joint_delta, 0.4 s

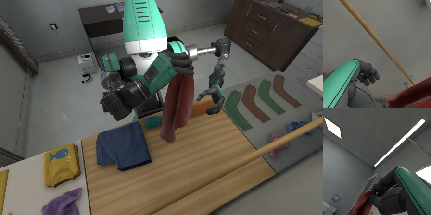R joints 102 6 -14 48 122 -77 -41, 515 0 1461, -17 93 -34, -6 34 94, 0, tips 19 40 124, 23 58 128, 4 54 126, -12 47 121, -28 49 110. L joints -39 102 59 126 41 -8 152, 520 125 1235, 25 -97 1, -97 -25 0, 47, tips 15 -16 124, 21 -77 125, 4 -78 126, -12 -78 122, -28 -80 109. Torso joints 228. Base. Camera 834 -192 1738, -57 22 -80, 35 94 1

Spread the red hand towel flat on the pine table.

R500500500500500500500499t500532483i496473488m501488494r500500500l500500500 L361560641492358445642501t500500500i500500500m500500500r500500500l500500500 B500500500
